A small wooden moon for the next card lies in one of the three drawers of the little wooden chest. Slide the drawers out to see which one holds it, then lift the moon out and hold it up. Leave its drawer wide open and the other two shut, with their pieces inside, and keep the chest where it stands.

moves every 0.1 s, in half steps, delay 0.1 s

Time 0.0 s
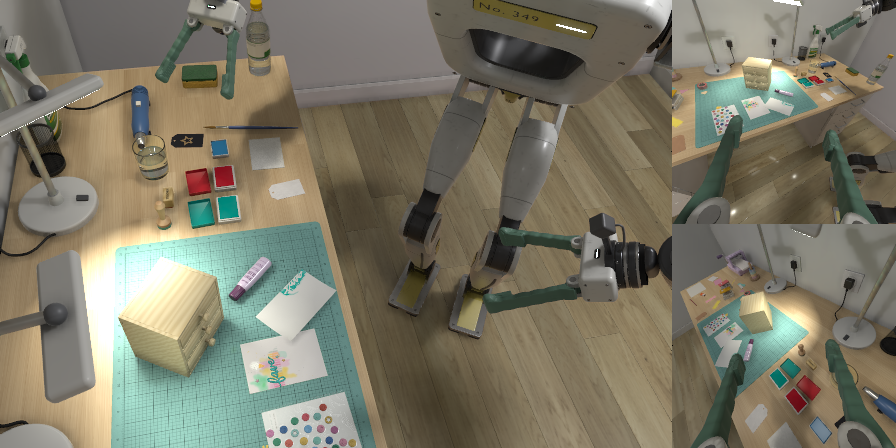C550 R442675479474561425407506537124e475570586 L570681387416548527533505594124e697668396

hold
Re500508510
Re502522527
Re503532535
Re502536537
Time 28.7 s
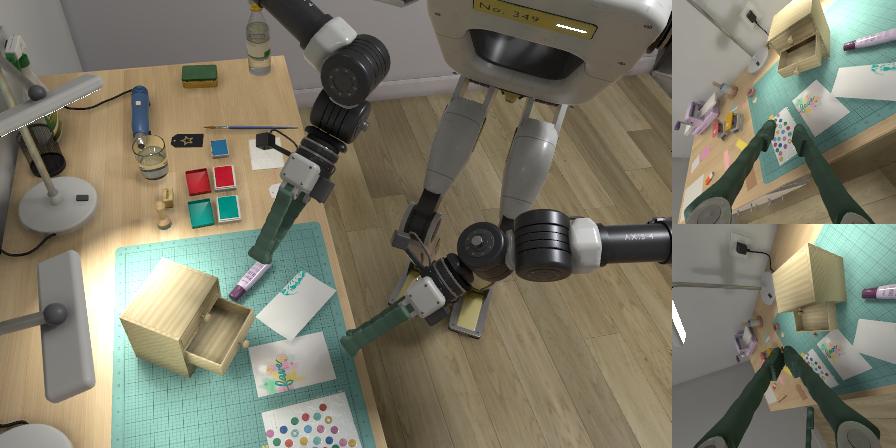C550 R480686391454561435521579558000e462600472 L517711369425558470525568569027e651656386

hold
hold
hold
hold
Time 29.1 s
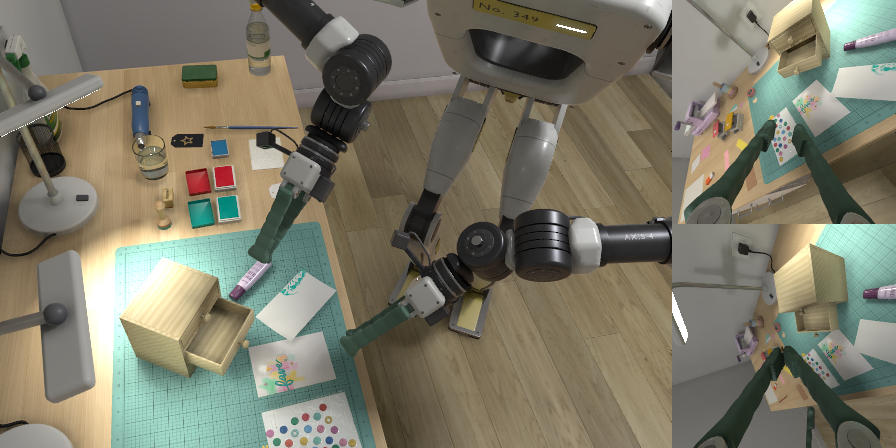C550 R480686391454561435521578558000e463599471 L517711369425558470525568569027e652656386

hold
hold
hold
hold
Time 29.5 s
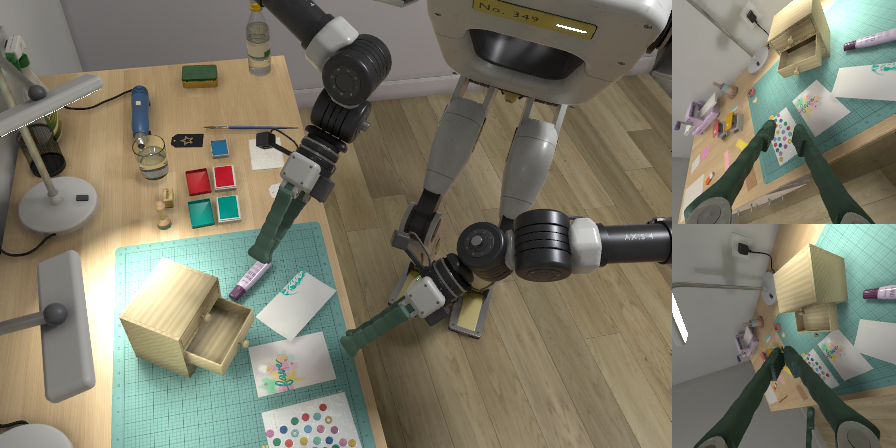C550 R480686391454561435521578558000e463599471 L517711369425558470525568569027e652656386

done
